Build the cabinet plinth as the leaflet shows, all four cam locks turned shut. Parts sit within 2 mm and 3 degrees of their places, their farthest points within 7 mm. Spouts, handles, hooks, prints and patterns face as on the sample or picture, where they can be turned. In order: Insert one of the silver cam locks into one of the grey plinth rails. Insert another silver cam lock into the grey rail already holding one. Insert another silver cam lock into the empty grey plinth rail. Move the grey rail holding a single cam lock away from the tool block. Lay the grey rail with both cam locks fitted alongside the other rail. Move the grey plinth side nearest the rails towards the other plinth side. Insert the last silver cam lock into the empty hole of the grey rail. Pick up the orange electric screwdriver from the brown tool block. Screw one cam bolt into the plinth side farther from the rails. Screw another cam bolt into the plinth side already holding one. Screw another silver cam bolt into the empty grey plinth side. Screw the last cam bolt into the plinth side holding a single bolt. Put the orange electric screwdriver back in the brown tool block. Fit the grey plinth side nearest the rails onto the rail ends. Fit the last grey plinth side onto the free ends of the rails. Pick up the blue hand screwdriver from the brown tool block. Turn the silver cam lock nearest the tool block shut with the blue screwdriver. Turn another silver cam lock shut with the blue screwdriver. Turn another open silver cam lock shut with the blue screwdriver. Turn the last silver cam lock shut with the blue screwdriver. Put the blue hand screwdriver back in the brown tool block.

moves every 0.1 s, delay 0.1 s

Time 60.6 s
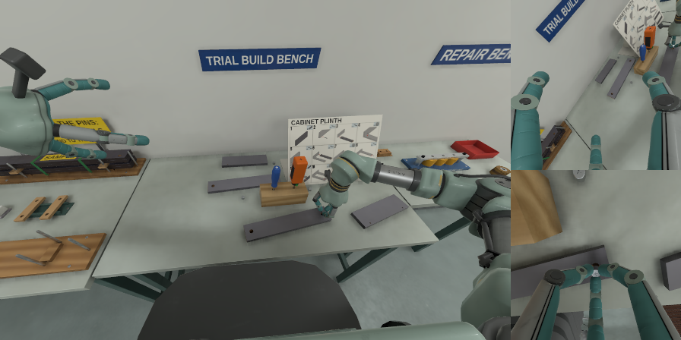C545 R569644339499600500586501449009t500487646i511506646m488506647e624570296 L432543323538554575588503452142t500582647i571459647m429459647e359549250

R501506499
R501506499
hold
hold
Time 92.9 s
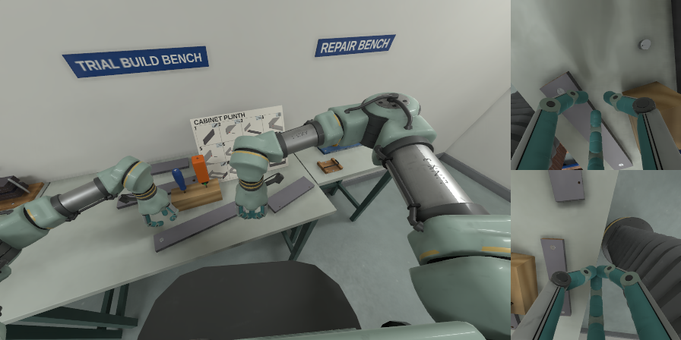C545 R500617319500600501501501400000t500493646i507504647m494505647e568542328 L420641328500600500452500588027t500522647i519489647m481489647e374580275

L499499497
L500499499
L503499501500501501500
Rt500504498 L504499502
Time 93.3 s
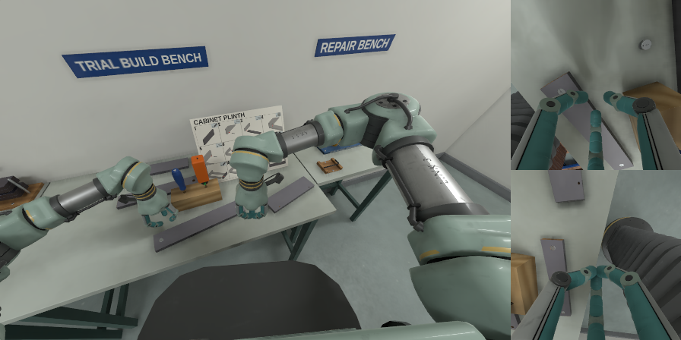C545 R500617319500600501501501400000t500493646i507504647m494505647e568542328 L420641328500600500452500588027t500522647i519489647m481489647e374580274

hold
L502498500
hold
hold
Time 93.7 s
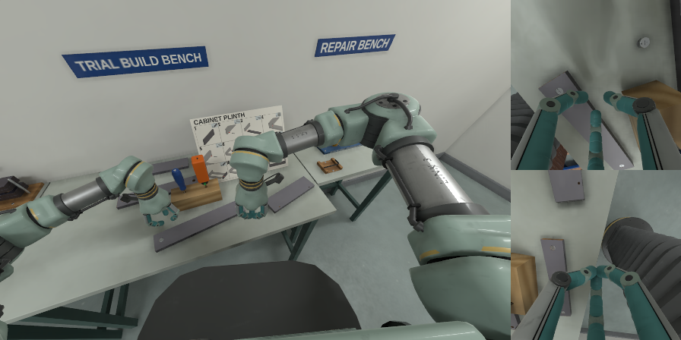C545 R500617319500600500501500400000t500493646i507504647m494505647e568542328 L420641329499600500453500588027t500522647i519489647m481489647e375580276

L501498499
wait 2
L498498495502495500500
L494499490503488500500
L486499482504476500500
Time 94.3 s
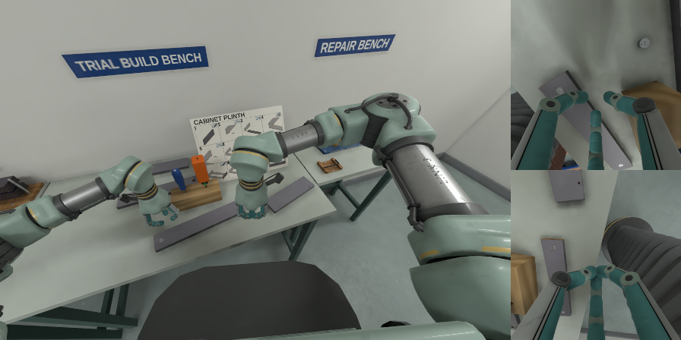C545 R500617319500600500501500400000t500493646i507504647m494505647e568542328 L420641328499600501451499587027t500522647i519489647m481489647e375580275

L480499476503466500500
L477498473501460500500
L477498474499459499500
L482498480497465499500
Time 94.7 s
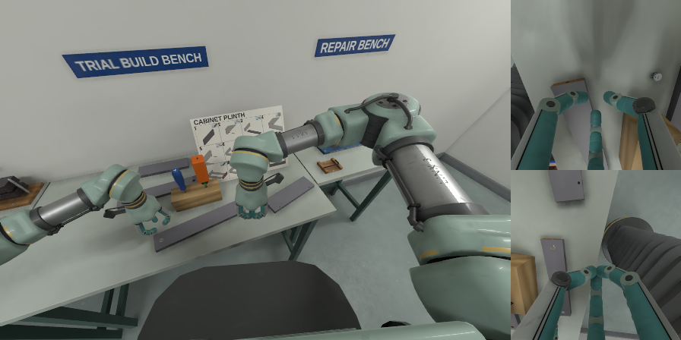C545 R500617319500600501501501400000t500493646i507504647m494505647e568542328 L414641322499600503423497564027t500522647i519489647m481489647e370580267

L488498486497473499500
L494499492498484499500
L498499496
hold
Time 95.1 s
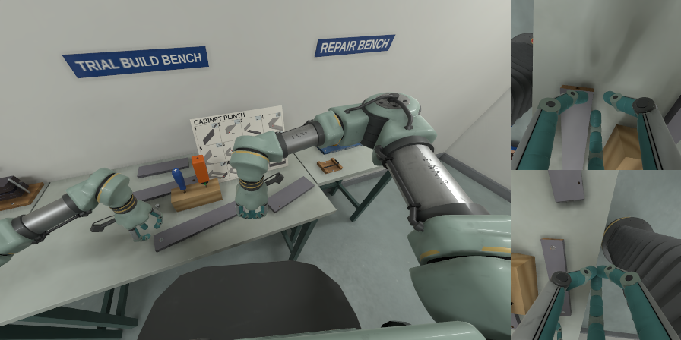C545 R500617319500600500501500400000t500493646i507504647m494505647e568542328 L410641317500600500408500540027t500522647i519489647m481489647e368580261

L501498499500499500500
hold
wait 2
L498499508500500499500
L494499519
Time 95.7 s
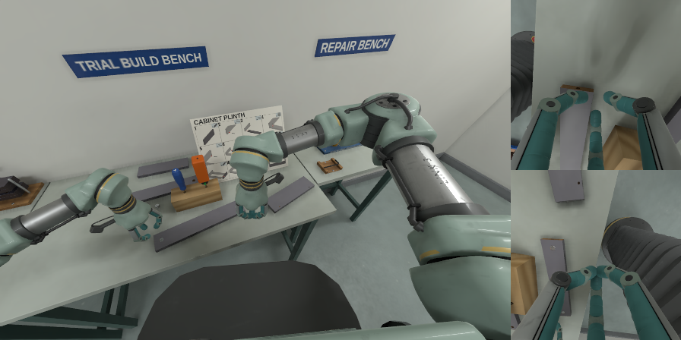C545 R500617319500600500501500400000t500493646i507504647m494505647e568542328 L410641317500600500408500538027t500522647i519489647m481489647e368580261

L489499537500500498500
L485499552500500498500
L482499562500500499500
L482498564500500501500
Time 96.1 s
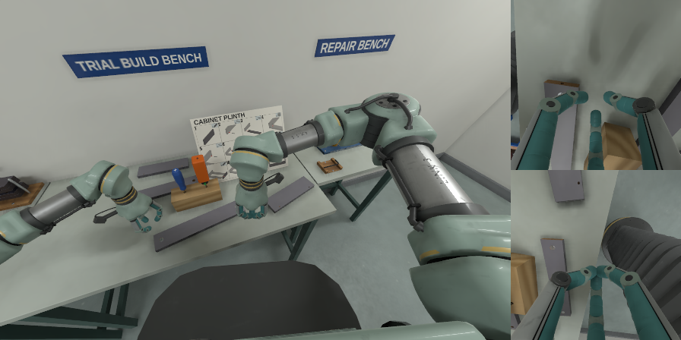C545 R500617319500600501501501400000t500493646i507504647m494505647e568542328 L406641329502600500408502538027t500522647i519489647m481489647e372581269

L484497554
L488497540501500503500
L493497523
hold
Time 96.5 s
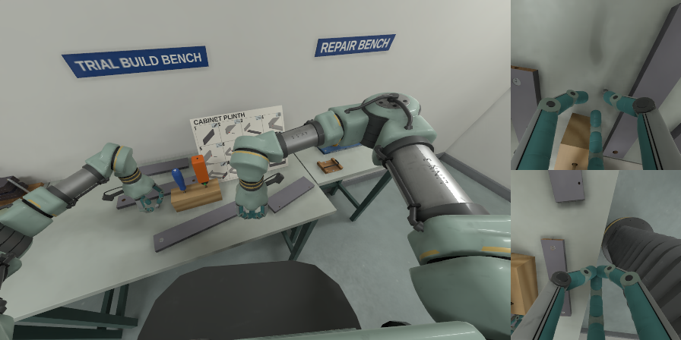C545 R500617319500600500501500400000t500493646i507504647m494505647e568542328 L401641345501600499408502538027t500522647i519489647m481489647e377580278

hold
hold
hold
hold
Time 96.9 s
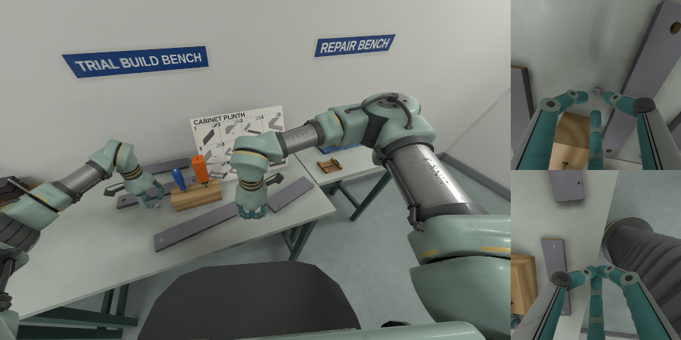C545 R500617319500600501501501400000t500493646i507504647m494505647e568542328 L400641348500600500408500538027t500522647i519489647m481489647e378580281

hold
L501505499
L500512500
L500517500
L500516500
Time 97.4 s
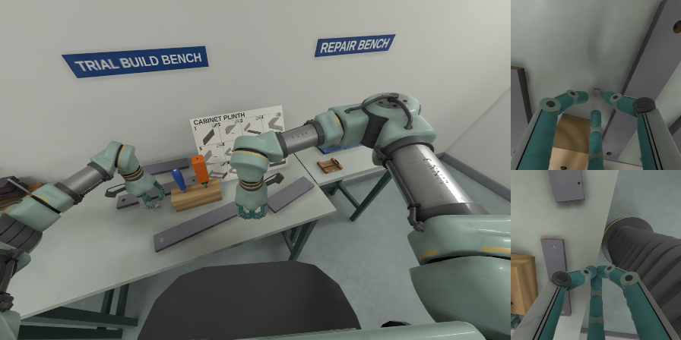C545 R500617319500600501501501400000t500493646i507504647m494505647e568542328 L400644348500600500408500538027t500522647i519489647m481489647e379582280

L501514499
L500512499
Rm506497497 L501511499
L501510499
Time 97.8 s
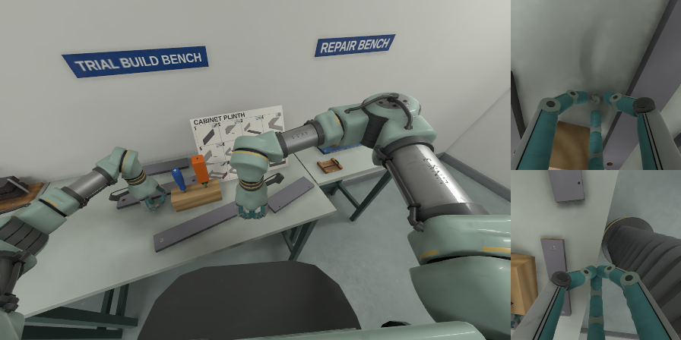C545 R500617319500600500501500400000t500493646i507504647m494505647e568542328 L399648348500600500408500538027t500522647i519489647m481489647e380584280

L501507499
hold
hold
hold
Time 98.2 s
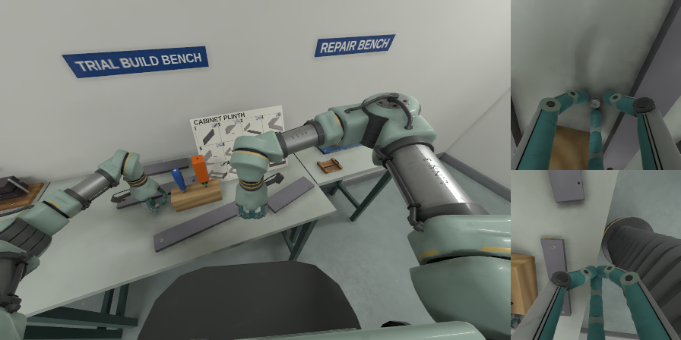C545 R500617319500600501501501400000t500493646i507504647m494505647e568542328 L399650349500600500408500538027t500522647i519489647m481489647e380585280

L501498498m499500500
L501496498t500495500i496502500m504503500
L501495499
L501495499t500494500i495503500m505503500
Lt500494500i495503500m505503500
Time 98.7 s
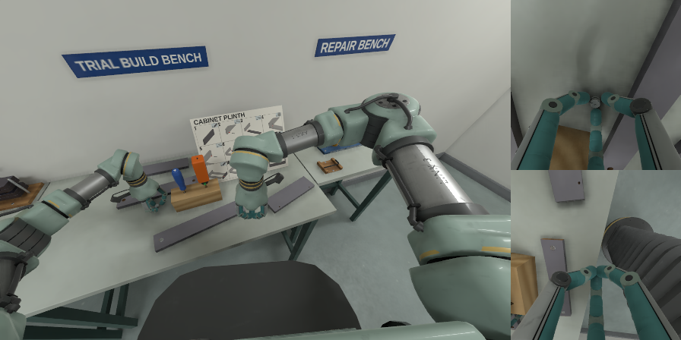C545 R500617319500600500501500400000t500493646i507504647m494505647e568542328 L399650348500600500408500538020t500517647i516491647m484491647e380585280

Lt500494500i495503500m505503500
Lt500494500i495503500m505503500
Li497502500m505503500
Lt500497498i495503497m505503497
Lt500494496i492505495m508505495
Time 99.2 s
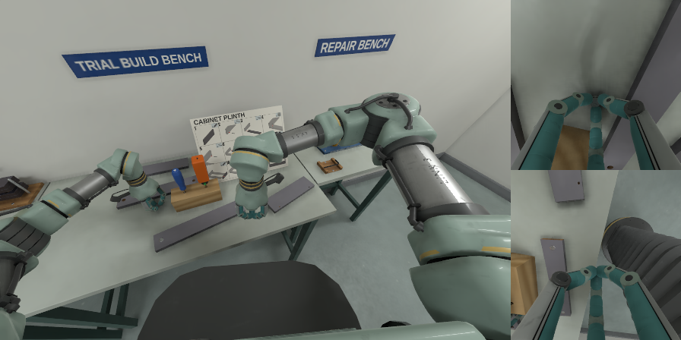C545 R500617319500600501501501400000t500493646i507504647m494505647e568542328 L399649348500600500408500538011t500512648i512493648m488493648e380584280

hold
Li493504496m508504496
L501495499
L501492499
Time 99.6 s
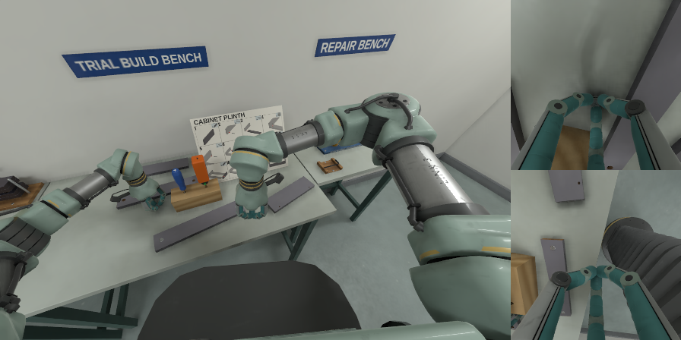C545 R500617319500600500501500400000t500493646i507504647m494505647e568542328 L399649348500600500408500538009t500512647i512493647m489494647e380584280

L501490499
L501490499
L501492499
L501494499
